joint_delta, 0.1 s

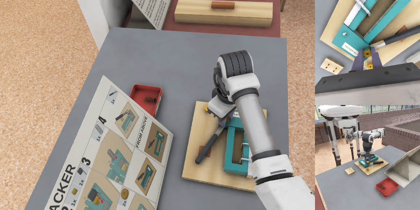R joints -56 96 76 116 79 99 147, 667 -18 54, 1 0 -100, 48 88 0, 20. Torso joints 535. Base. Camera 639 393 741, 28 -49 -83, -94 -33 -13

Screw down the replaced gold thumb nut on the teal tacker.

R500498500501501500513480
